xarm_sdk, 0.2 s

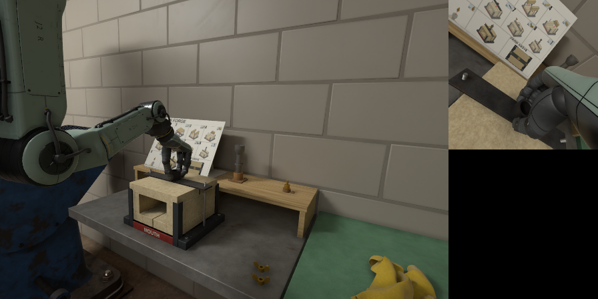R 474 201 976, 1 1 -100, 97 25 2, 31, tips 19 30 148, 31 80 150, 7 80 150, -14 51 68. Base. Camera 27 -512 1222, 69 70 -17, 72 -70 4
arm.set_servo_cartesian([474.4, 201.0, 976.4, 179.1, -0.2, 104.6])
arm.set_gripper_position(225)
arm.move_thumb(18.8, 30.4, 148.4)
arm.move_index(30.5, 79.9, 150.2)
arm.move_middle(7.5, 80.2, 149.5)
arm.move_ring(-13.6, 51.5, 67.7)
base.move(0.0, 0.0, 0.0)

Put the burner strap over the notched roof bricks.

arm.set_servo_cartesian([473.4, 201.1, 977.9, 179.1, -0.2, 104.6])
arm.set_gripper_position(228)
arm.move_thumb(18.8, 29.5, 148.4)
arm.move_index(30.6, 80.7, 150.1)
arm.move_middle(7.5, 81.0, 149.5)
